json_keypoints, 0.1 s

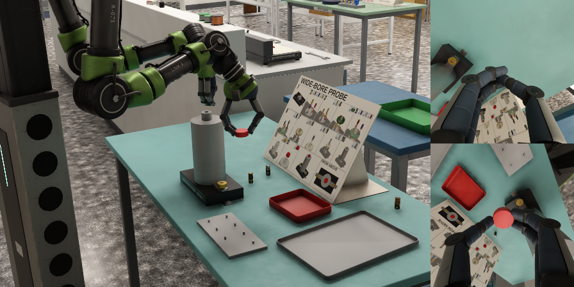R 389 -252 986, 0 0 -100, -71 70 0, 28, tips 0 -22 144, 12 23 146, -12 22 146. L 543 98 959, 0 0 -100, 89 46 0, 0, tips 0 -2 141, 12 0 144, -12 2 144. Base. Camera -589 -1434 1511, 56 75 -34, 79 -61 -5
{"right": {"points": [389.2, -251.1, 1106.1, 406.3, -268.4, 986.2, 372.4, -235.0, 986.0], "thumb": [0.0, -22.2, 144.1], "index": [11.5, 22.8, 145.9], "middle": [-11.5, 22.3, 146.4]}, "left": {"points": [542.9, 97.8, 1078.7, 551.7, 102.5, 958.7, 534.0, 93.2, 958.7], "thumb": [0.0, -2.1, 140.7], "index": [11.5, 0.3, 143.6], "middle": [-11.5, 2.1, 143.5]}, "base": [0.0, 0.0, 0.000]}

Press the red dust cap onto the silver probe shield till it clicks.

{"right": {"points": [388.4, -187.7, 1133.5, 400.6, -198.1, 1013.5, 375.8, -176.5, 1013.6], "thumb": [0.0, -2.9, 137.4], "index": [11.5, 7.1, 141.0], "middle": [-11.5, 5.5, 141.3]}, "left": {"points": [543.0, 97.4, 1078.7, 551.8, 102.2, 958.7, 534.0, 92.9, 958.7], "thumb": [0.0, -22.1, 125.8], "index": [11.5, 18.1, 132.9], "middle": [-11.5, 20.2, 132.6]}, "base": [-0.1, -0.1, 0.000]}
